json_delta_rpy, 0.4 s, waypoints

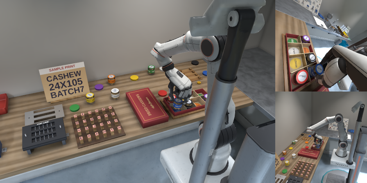R 417 -32 92, -7 10 -99, -75 -66 -2, 27, tips 20 33 176, 21 99 178, 9 64 89, -15 61 79, -31 59 72. Camera -435 537 914, 74 -29 -61, -35 -93 1

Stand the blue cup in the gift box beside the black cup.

{"arm": {"position": {"x": 0.3, "y": -0.4, "z": -28.2}, "rotation": {"roll": 0.1, "pitch": -0.1, "yaw": 0.0}, "grip": 0.08, "thumb": {"thumb_x": 0.4, "thumb_y": 12.0, "thumb_z": -2.5}, "index": {"index_x": 1.6, "index_y": -12.0, "index_z": -2.3}, "middle": {"middle_x": 0.0, "middle_y": 0.0, "middle_z": -0.1}, "ring": {"ring_x": -0.3, "ring_y": 0.5, "ring_z": -0.4}, "little": {"little_x": 0.8, "little_y": -0.3, "little_z": 0.8}}}
